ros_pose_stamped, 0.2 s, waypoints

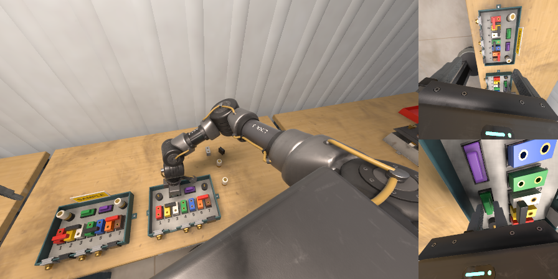R 452 -22 44, 4 16 -99, -96 27 0, 23. L 430 370 373, 0 0 -100, 84 -54 0, 110. Base. Head -28 49. Camera 120 -37 756, 58 -31 -75, -48 -88 0
right_pose: {position: {x: 0.4522, y: -0.0223, z: 0.0436}, orientation: {x: -0.604, y: 0.793, z: 0.050, w: 0.065}}
right_gripper: {position: 0.0227}
left_pose: {position: {x: 0.4303, y: 0.3704, z: 0.3726}, orientation: {x: -0.878, y: -0.479, z: 0.000, w: 0.000}}
left_gripper: {position: 0.1100}
base: {forward: 0.0000, left: 0.0000, turn_left: 0.000}
head: {pan: -0.497, tilt: 0.851}

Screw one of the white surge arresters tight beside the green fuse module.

right_pose: {position: {x: 0.4544, y: -0.0381, z: 0.0728}, orientation: {x: -0.610, y: 0.789, z: 0.046, w: 0.064}}
left_pose: {position: {x: 0.4299, y: 0.3703, z: 0.3728}, orientation: {x: -0.878, y: -0.479, z: 0.000, w: 0.000}}
base: {forward: 0.0001, left: 0.0000, turn_left: 0.001}
